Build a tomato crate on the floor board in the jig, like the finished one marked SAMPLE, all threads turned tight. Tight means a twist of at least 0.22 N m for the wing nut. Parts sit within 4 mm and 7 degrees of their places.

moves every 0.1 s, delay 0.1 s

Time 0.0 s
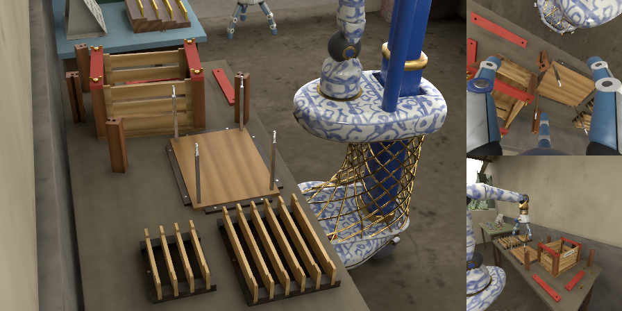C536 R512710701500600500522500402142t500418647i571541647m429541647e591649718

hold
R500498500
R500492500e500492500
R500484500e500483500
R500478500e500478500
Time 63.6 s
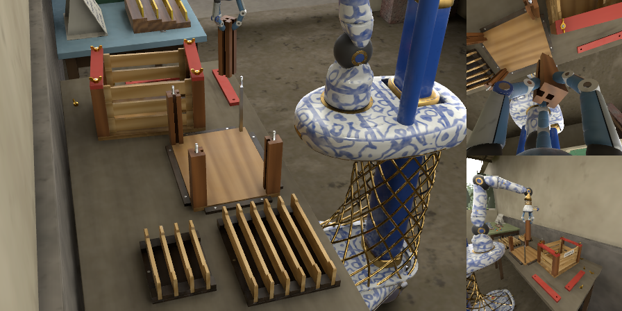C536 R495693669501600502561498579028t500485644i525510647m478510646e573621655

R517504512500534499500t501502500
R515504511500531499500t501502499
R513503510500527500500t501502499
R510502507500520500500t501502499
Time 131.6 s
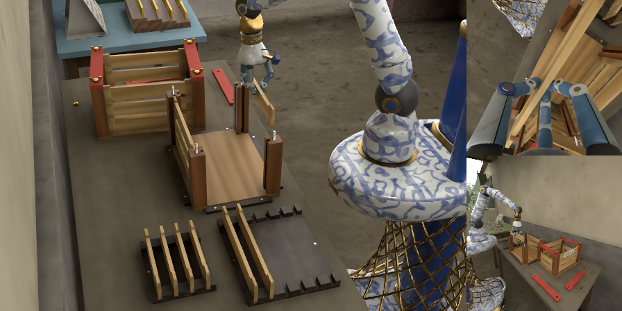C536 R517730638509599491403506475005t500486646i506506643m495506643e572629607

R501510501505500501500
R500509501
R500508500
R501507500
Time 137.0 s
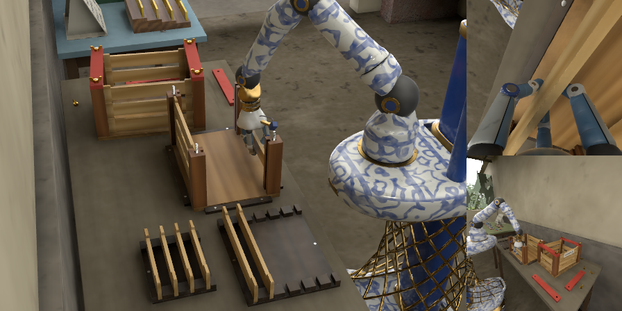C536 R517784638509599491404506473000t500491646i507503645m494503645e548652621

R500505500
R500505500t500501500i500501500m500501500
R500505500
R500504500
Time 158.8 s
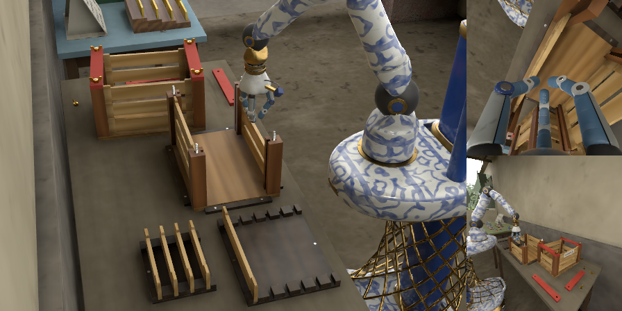C536 R516745627501600501403501474022t500480647i516509647m484509647e568629598

R495484441
R495488439499500500500
R495492438
R494498438
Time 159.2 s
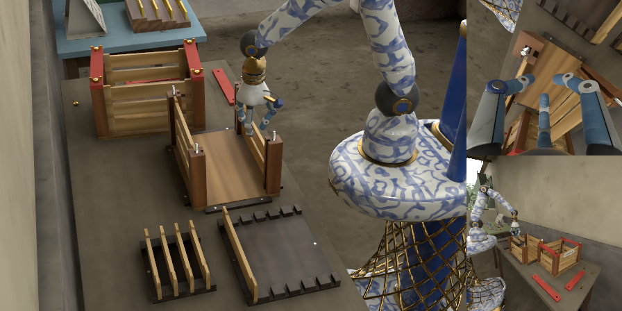C536 R514739601501600501403501474035t500474647i522513646m478513646e575625590

R494504438
R494511439
R494515440
R494519440
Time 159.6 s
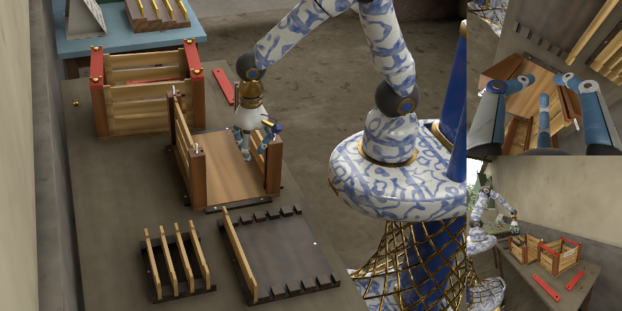C536 R511741575501600501403501474036t500474647i522513646m478513647e574626582

R495521441
R495523442499499501500
R495524442
R495525442
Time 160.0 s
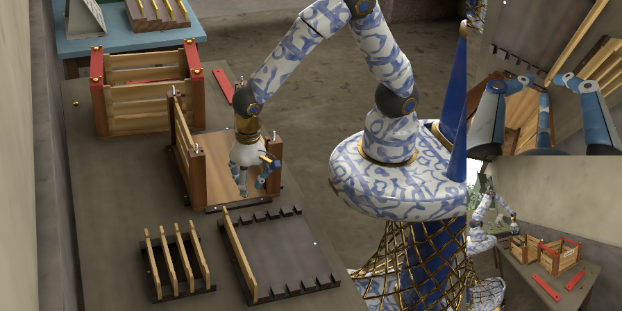C536 R509751549501600501404501473036t500474647i522513646m478513647e566632571

R494526444
R494525448
R495523453
R497518464
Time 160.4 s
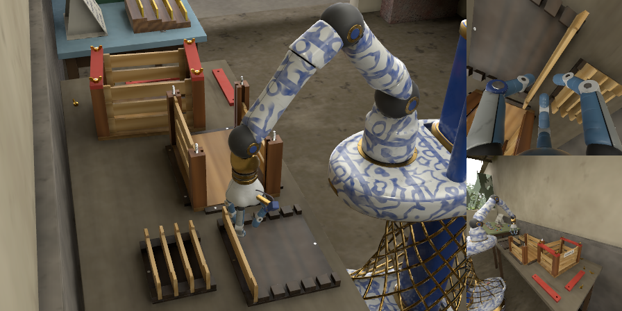C536 R507761526501600501404501473036t500474647i522513646m478513647e558642558

R497512477
R498506489
hold
hold
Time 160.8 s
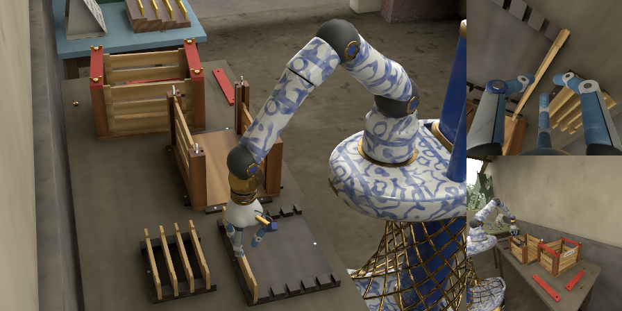C536 R506766517501600500404501473036t500474647i522513646m478513647e556648551

hold
hold
hold
R498505508
R496510517
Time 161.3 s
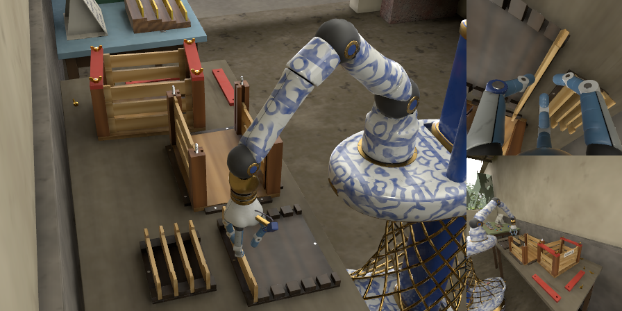C536 R506766517500600500404500473036t500474647i522513646m478513647e556648551

R494516525
R492521528
R494526524
R496528517
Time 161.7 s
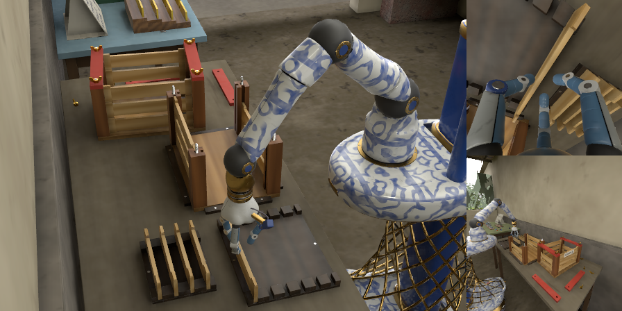C536 R504773527501600500404501473036t500474647i522513646m478513646e551650554

R498524508
R499518503
R500509500
hold
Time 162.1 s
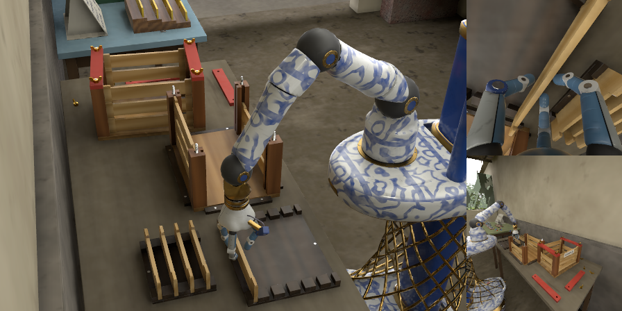C536 R503783531501600500404501473036t500474647i522513646m478513647e546655554

hold
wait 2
Rt500503500i498499500m502499500
Rt500508500i493496500m507496500
Rt500512500i490494500m510494500
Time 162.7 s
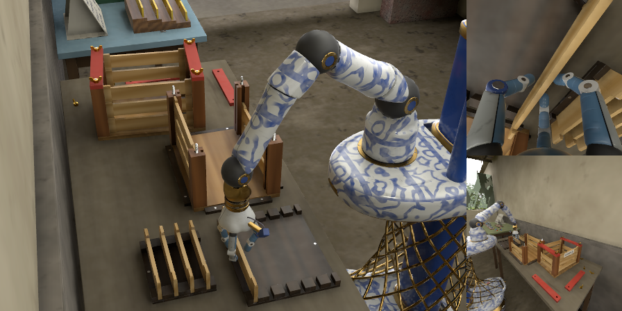C536 R503783531500600500404500473035t500474647i522512646m478512646e546656553

Rt500512500i490494500m511494500
Rt500503499i496498498m504498498
Rt500507496i490494494m509494494
Rt500513492i485490490m515490490
